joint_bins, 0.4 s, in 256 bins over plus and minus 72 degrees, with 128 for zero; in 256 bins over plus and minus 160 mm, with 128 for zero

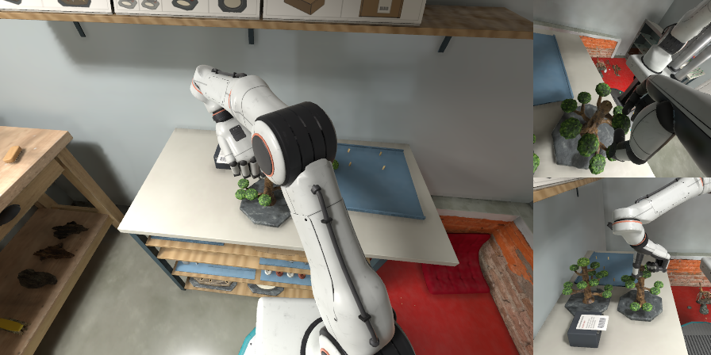R joints -31 39 70 -60 137 126, 545 216 208, 7 -10 -99, -82 -57 0, 20, tips 24 37 155, 24 94 157, 9 62 105, -14 57 94, -30 55 84. Torso joints 573. Base. Camera 19 160 786, 65 2 -76, 3 -100 0

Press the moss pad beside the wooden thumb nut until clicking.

128 128 128 128 128 128 8 128 128 128 128 130 127 128 128 125 128 129 125 128 129 126 128 128 128 128
